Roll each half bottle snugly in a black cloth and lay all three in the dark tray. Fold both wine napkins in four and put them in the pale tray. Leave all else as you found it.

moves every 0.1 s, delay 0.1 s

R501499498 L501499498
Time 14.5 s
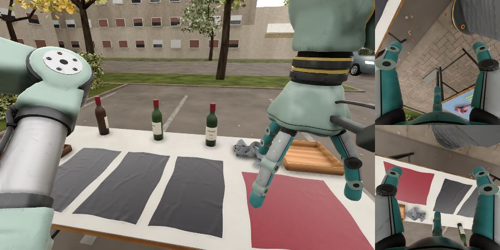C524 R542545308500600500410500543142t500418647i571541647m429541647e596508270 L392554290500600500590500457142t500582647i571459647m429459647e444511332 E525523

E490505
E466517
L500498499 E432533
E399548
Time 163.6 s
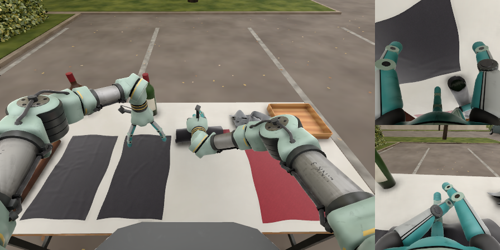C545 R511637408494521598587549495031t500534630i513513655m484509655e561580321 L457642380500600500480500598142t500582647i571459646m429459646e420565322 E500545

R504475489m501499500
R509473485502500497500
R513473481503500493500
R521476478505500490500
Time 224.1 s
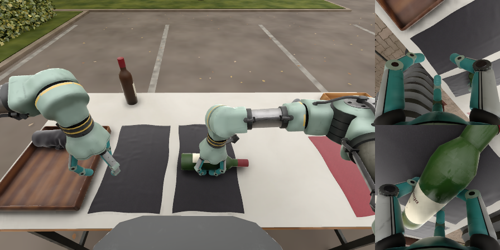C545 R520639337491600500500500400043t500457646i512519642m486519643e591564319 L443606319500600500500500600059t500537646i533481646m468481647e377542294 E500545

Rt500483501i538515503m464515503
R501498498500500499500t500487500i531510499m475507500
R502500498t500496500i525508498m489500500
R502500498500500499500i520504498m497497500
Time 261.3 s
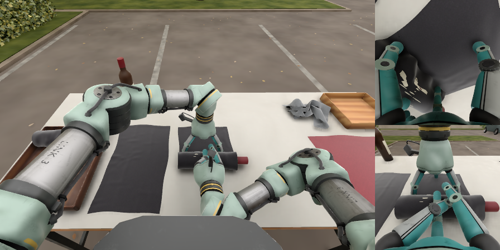C545 R517621342500522597587549488028t500534629i513512656m487507654e581598310 L516639362500600500501500600142t500582646i571460646m429460647e458562326 E500545

R500502496e502505496
R500502494e502509494 L499499495i500497500m500498500
R500502493e502510493
R500501493e502509493 L500499494
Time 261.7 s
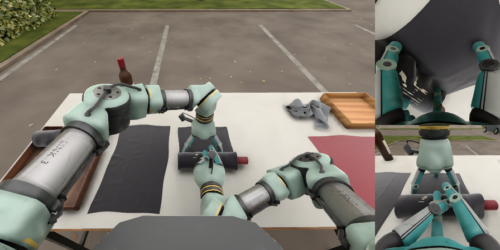C545 R517621341500523597587549488028t500534629i513512656m487506654e582601307 L516638361500600500500500600142t500582646i572458647m428460647e457561326 E500545

R499501493 L500500495m501498500
R499501493 L500500495
R499501492m491506503e501508494 L500500494i499499500
R500501492e502508493 L500500494i498499500
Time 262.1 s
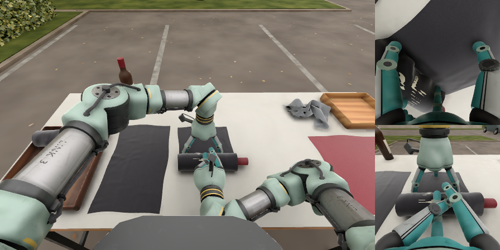C545 R517622339500523597587549488028t500534629i513512656m487507655e582605305 L516639360500600500500500600142t500582646i572458646m429460647e456561326 E500545

R500501492m489507503e502509492 L500500494m501498499
R500501493m488508502e501507493 L499499495
R499501493e501507494 L499499495m500497499
R499501494e501505495
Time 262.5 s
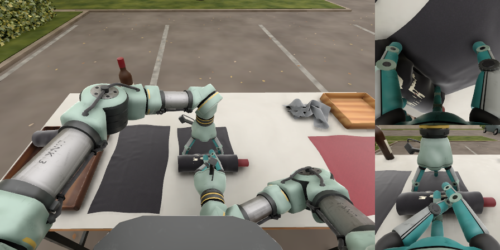C545 R517622336501522597587549488028t500534629i513512656m486507656e583609301 L516639358500600500500500600142t500582646i570458647m430459646e456561326 E500545

Rm488509502e501503497 Li499500500
Rm488508502 Li500501500
Rm485510502 L499500498
Rm484510502 Li501501500m500499500
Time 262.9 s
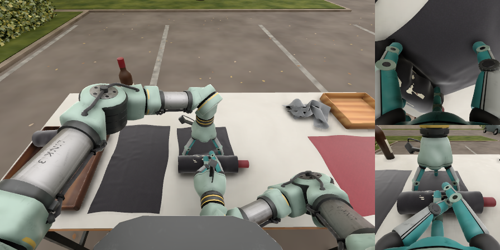C545 R517622336500522597587549488028t500534629i513512656m487507656e583610300 L516639358500600500500500600142t500582646i570458647m429458646e455561326 E500545

Rm486509502
Rm484509502 L500499499
Rm483510502 Lm501500500
Rm483510501
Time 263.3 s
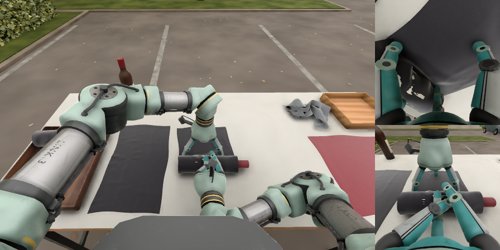C545 R517622336500522598587549489028t500534629i513512656m486508656e583610300 L516639358500600500500500600142t500582646i571459647m429458646e455562326 E500545

Rm483510501
Rm482510501 Lm500500501
Rm482510501
Rm480511500
hold
Rm481510500 Lm500501500
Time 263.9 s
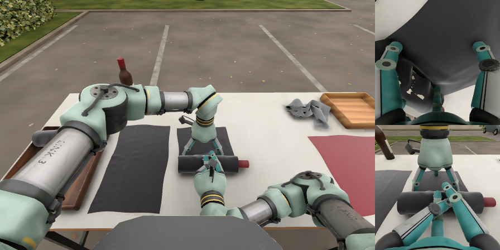C545 R517622336500522598587549489028t500534629i513512656m486507655e583610300 L516639358500600500500500600142t500582646i571459647m429459647e456562326 E500545

Rm484509500
Rm483509502
hold
Rm483509505
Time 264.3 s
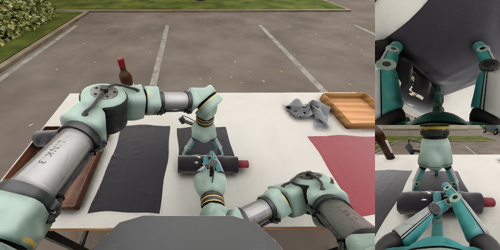C545 R517622336500522597587549488029t500534629i513512656m485508651e583610300 L516639358500600500500500600142t500582646i571459647m429459647e456562327 E500545

hold
Rm484509505
Rm484509505
L499499500
L499499502
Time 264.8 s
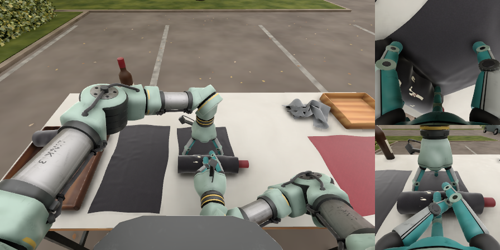C545 R517622336500522597587549488029t500534629i513512656m485508653e583610300 L516639358500600500500500600142t500582646i571459647m429459647e456562327 E500545

R499502501e502500499 L499499503
R499502501m485509504e502501498 L499499504
R500502502e502499500 L500499505
R500502504m486508504e502496503 L500499505
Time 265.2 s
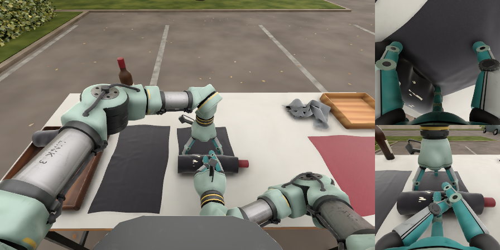C545 R517622336501522598587549489029t500534629i513512656m485508654e583611299 L516639360500600500500500600142t500582646i571459647m429459647e456562326 E500545

R500502505 L500498504
R499502506m484509503 L499498504
R499501507 L499498503
R499501508m483510502 L499499503
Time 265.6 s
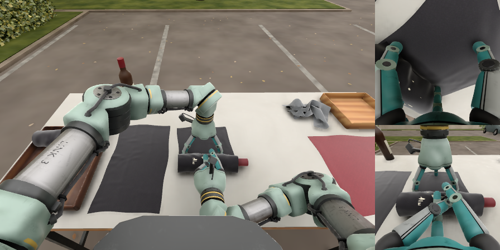C545 R517621338501522598587549489029t500534629i513512656m485508656e583609301 L516639362500600500500500600142t500582646i571459647m429459647e458562326 E500545

R500501508 L499499503
R500501508m482510502 L499499503
R499501508m484509502 L499499503
R499501508m485509502 L499499502
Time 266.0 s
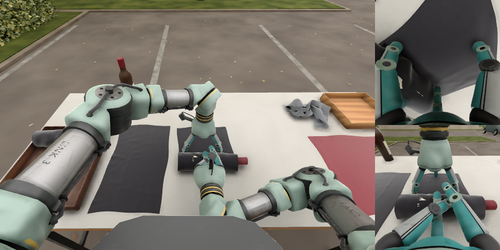C545 R517621342501522598587549489031t500534629i513512656m483509656e584607303 L516639363500600500500500600142t500582646i571459647m429459647e458562326 E500545

R499502507m484509502 L499499503
R499502507 L499499503
R500501507 L500499503
R500502507 L500499503
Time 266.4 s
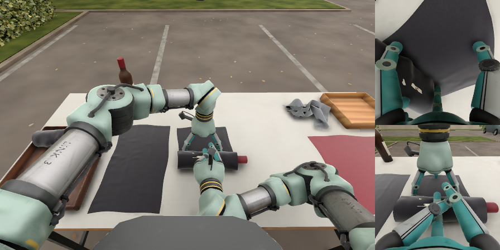C545 R517621345501522598587549489032t500534629i513512656m482510657e584604305 L516639365500600500500500600142t500582646i571459647m429459647e459562326 E500545

R500502507 L500498503
R499502507 L499498503
R499502507m487508501 L499499503
R499502507 L499499503
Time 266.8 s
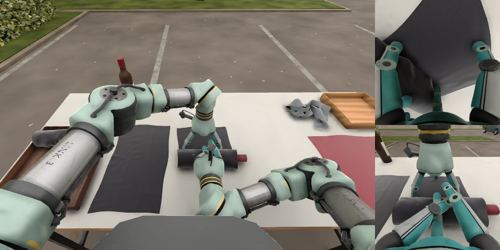C545 R517620348501522597587549488032t500534629i513512656m481510657e584602306 L516639366500600500500500600142t500582646i571459647m429459647e461562326 E500545

R499502506m489507501 L499499503
R499501506m491506500 L499498503
R499501507m491506500 L499498503
R499500507m492505500 L499499502
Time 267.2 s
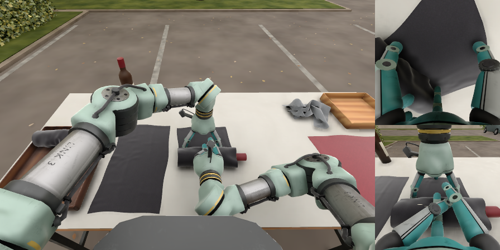C545 R517621350501523597587549488033t500534629i513512656m480510657e584599308 L516639367500600500500500600142t500582646i571459647m429459647e462562325 E500545

R499500506m489507500 L499499502
R499499504m491505500 L499499502
R499499503m492505499 L498496503
L496492505
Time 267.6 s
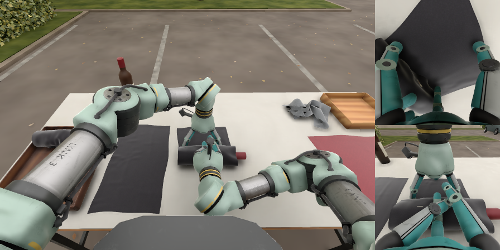C545 R517621353500523597587549488033t500534629i513512656m481511657e584598309 L516639369500600500500500600142t500582646i571459647m429459647e463562325 E500545

Rm489506499 L492485507
Rm486508500 L487479508
Rm486508502 L482474508
Rm480511503 L479472507
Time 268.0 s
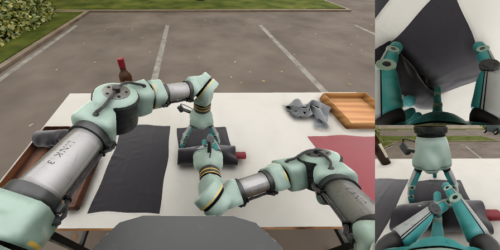C545 R517620353500522597587549488028t500534629i513512656m486507652e584597309 L513633372500600500500500600142t500582646i571459647m429459647e460558326 E500545

Rm486508503 L477474506
Rm486507503 L476476505
Rm487507503 L475481504500499500500
R500505499m487507504 L474486504500498500500
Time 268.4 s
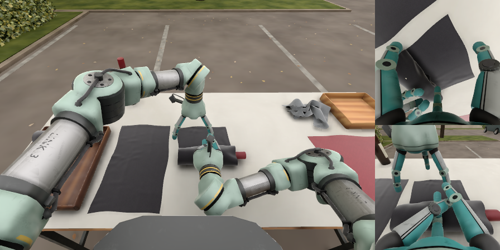C545 R517619353500523597587549488029t500534629i513512656m486508653e585597309 L505624374500600500500500600142t500582646i571459647m429459647e452552327 E500545

R500505500 L472490504500497500500
R500504501 L470492504500497500500
R500503502 L468493503500497500500
R499503502 L467494503500497500500
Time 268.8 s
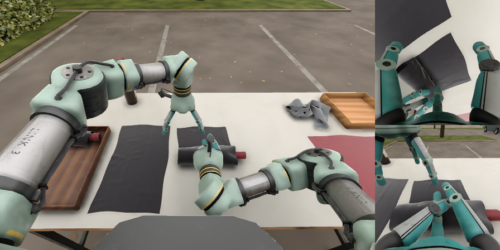C545 R517620354500523597587549488030t500534629i513512656m484508655e585597309 L495621376500600500497500600142t500582646i571459647m429459647e443550327 E500545

R499503503m489506503 L466495503500497500500
R499503503 L466495503500496500500
R500503504m487506502e498492505 L466496502500496500500
R500502504m492504501 L467497501500496500500
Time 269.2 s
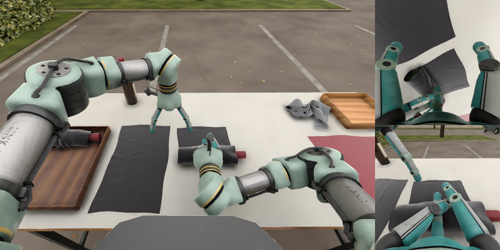C545 R517620355501523597587549488032t500534629i513512656m481510656e585595310 L483620378500600501492499600142t500582646i571459647m429459647e433548326 E500545

R500502504 L467499499500497500500
R500502503m492504501 L468502499500496500500
R500501504m492503501 L468504499500496500500
R499501505m493503501 L468507499500496500500
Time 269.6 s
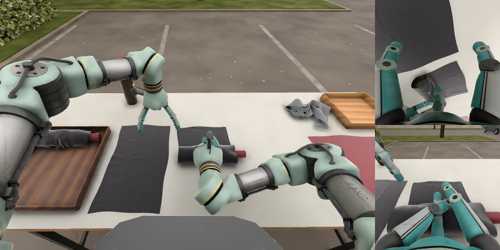C545 R517620357500523597587548488031t500534629i513512656m483510656e585593311 L471620378500600501488499599142t500582646i571459647m429459647e424548324 E500545

R499501505m492503502 L472507499499496500500
R499501504 L478507498
Rm495501501 L486504499500498500500
hold
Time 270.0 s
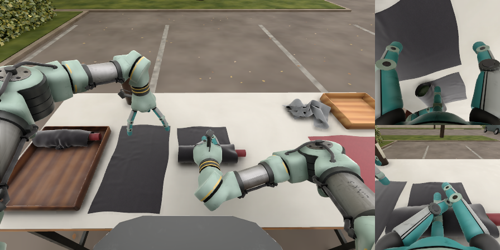C545 R517620359501523597587548488034t500534629i513512656m479511657e585592312 L461623378500600500484500599142t500582646i571459647m429459647e418550322 E500545

Rm497501500
Rm498500500
R500500499m497501500
Rm498500500
Rm498501500
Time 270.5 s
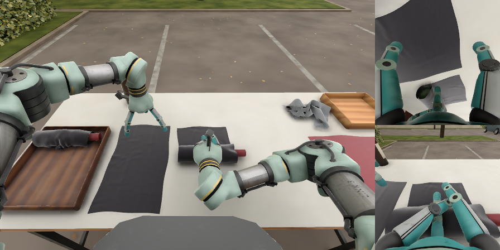C545 R517620359500523597587548488031t500534629i513512656m483508656e585592312 L460623378500600500483500599142t500582646i571459647m429459647e418550322 E500545

hold
Rm497501501 L501499499
hold
hold
hold
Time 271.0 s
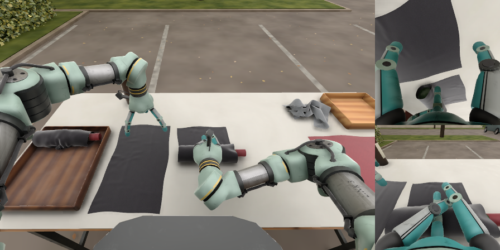C545 R517620359500523597587548488030t500534629i513512656m483508656e585592312 L460623378500600500483500599142t500582646i571459647m429459647e418550322 E500545

hold
Rm499501500
R500500499
R500501499
Rm498501500
hold
R500501499501500500500m496502501
hold
Rm494503501
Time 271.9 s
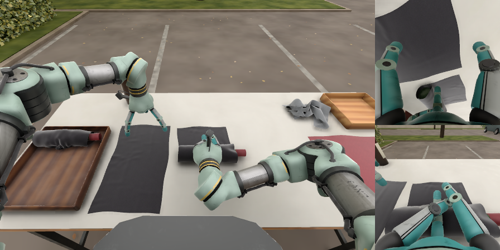C545 R517621359500523597587548488028t500534629i513512656m487507655e584592312 L460623378500600500483500599142t500582646i571459647m429459647e418550322 E500545

Rm494503501
Rm493503501
Rm493503502
R500501502m491504502
R500501505
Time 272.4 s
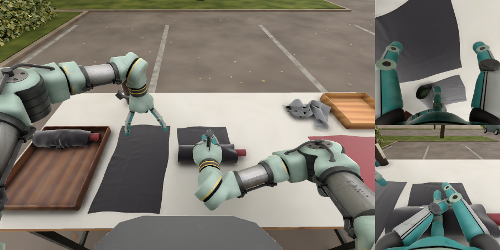C545 R517621359500523597587548488028t500534629i513512656m487507655e584592312 L460623378500600500483500599142t500582646i571459647m429459647e418550323 E500545

R500501509m492503502
R500501511
R500501513m492503502
R500501514
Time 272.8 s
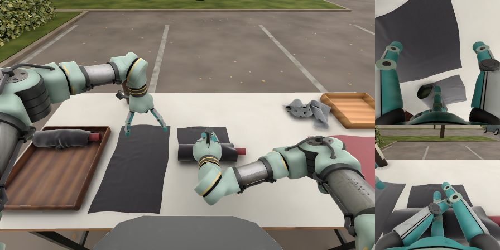C545 R517620363500523597587548488030t500534629i513512656m484509656e584589314 L460623378500600500483500599142t500582646i571459647m429459647e418550323 E500545

R500501514m492503501
R500501513m492503501
R500500512m493504501
R501501512m495503501
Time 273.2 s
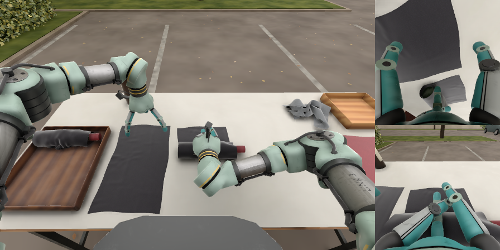C545 R517620368500522597587549488032t500534629i513512656m481509656e584586315 L460623378500600500483500599142t500582646i571459647m429459647e418550322 E500545

R501502513m497501500
R501501513m497502500
R500501511m498502500
R500501507m499502500
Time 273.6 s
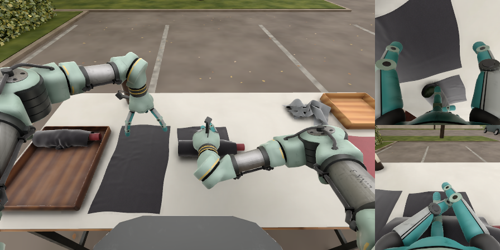C545 R517620373501523597587549488032t500534629i513512656m482509656e583583316 L460623378500600500483500599142t500582646i571459647m429459647e418550322 E500545

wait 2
Rm499501500
Rm499501500
Rm500501500
R500498499500500500500m500501500
R501494498m500501500
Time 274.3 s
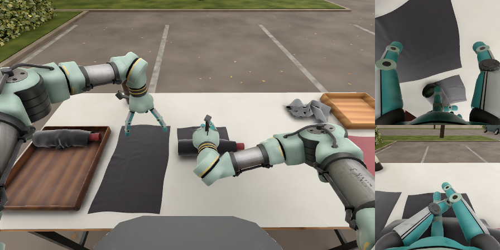C545 R517620374501523597587548488030t500534629i513512656m485508655e583582317 L460623378500600500483500599142t500582646i571459647m429459647e418550322 E500545

R501490496501499501500m499501501
R501487492
R500487487m501499500
R500489480501500500500
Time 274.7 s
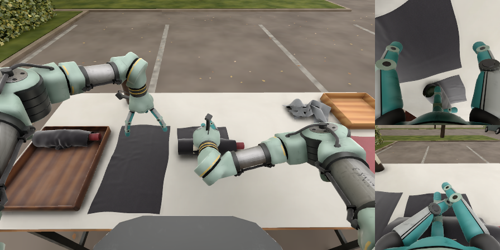C545 R517618373500523597586549489031t500534629i513512656m483509656e584582316 L460623378500600500483500599142t500582646i571459647m429459647e418550322 E500545

R500494475
R500499472
R501504473
R500509477
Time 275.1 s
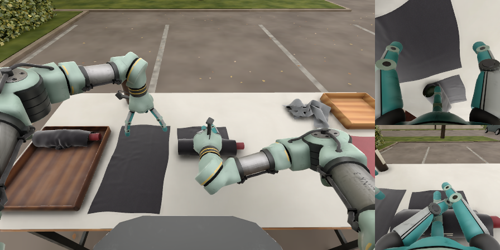C545 R517616364499522597586549489029t500534629i513512656m485508655e585588313 L460623378500600500483500599142t500582646i571459647m429459647e418550322 E500545

R500512483
R500513490
R500511496
R500507499
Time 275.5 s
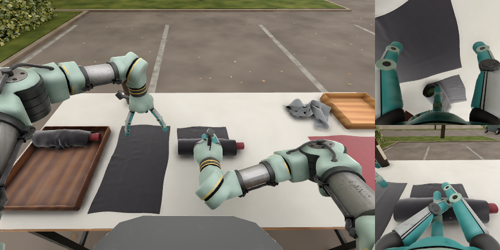C545 R518621359500522598586549489029t500534629i513512656m485508655e585593311 L460623378500600500483500599142t500582646i571459647m429459647e418550322 E500545

R500503499
Rm496502501
Rm494503502
Rm493504502
Rm492504502
R500500500m494503501
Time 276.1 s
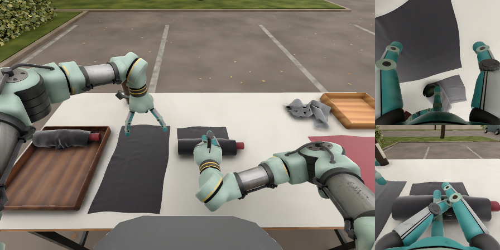C545 R517622359500522598586549489026t500534629i513512656m489506654e585593311 L460623378500600500483500599142t500582646i571459647m429459647e418550322 E500545

R500500503m492504502
R500501506m490505502
R500500510
R500500513m489506503
R500500515m489506503
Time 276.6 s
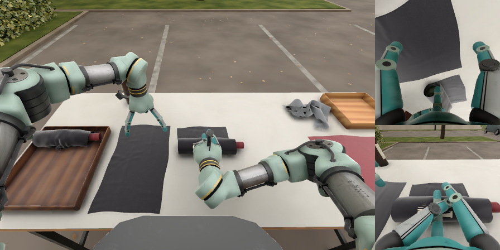C545 R517621362500522598586549489026t500534629i513512656m489505654e585591313 L460623378500600500483500599142t500582646i571459647m429459647e418550323 E500545

R500501515m488506503
R500501515
R500501515
R501501515m489506502
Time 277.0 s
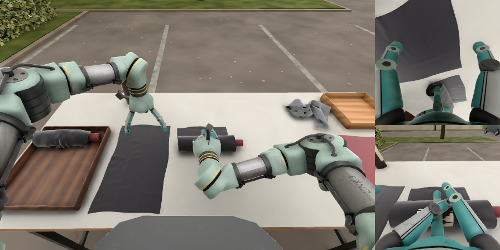C545 R517621368500522598586549489029t500534629i513512656m485508656e584587315 L460623378500600500483500599142t500582646i571459647m429459647e418550322 E500545

R501501515m489506502
R501501515m489506502
R500501515
R500502515
